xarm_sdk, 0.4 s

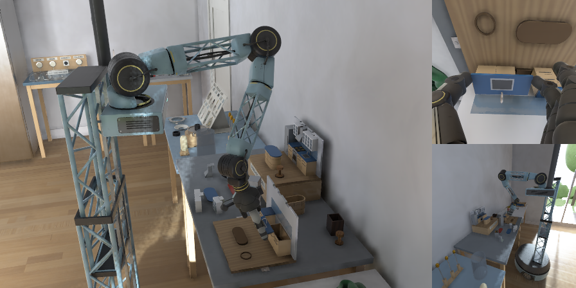R 502 -116 118, 34 6 -94, -15 99 1, 107, tips 0 -69 176, 30 94 176, 0 61 178, -30 96 176. Base. Camera 301 -1463 1046, 4 92 -40, 100 -5 -3
arm.set_servo_cartesian([501.6, -116.0, 118.3, 179.6, 19.9, -171.2])
arm.set_gripper_position(596)
arm.move_thumb(0.0, -69.3, 176.1)
arm.move_index(30.3, 94.0, 176.2)
arm.move_middle(0.0, 60.8, 178.1)
arm.move_ring(-30.3, 95.9, 176.2)
base.move(0.0, 0.0, 0.0)

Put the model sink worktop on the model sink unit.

arm.set_servo_cartesian([554.5, -124.9, 114.5, 179.8, 23.6, -171.1])
arm.set_gripper_position(512)
arm.move_thumb(0.0, -57.8, 177.0)
arm.move_index(30.3, 94.0, 176.1)
arm.move_middle(0.0, 45.0, 178.1)
arm.move_ring(-30.3, 95.8, 176.2)
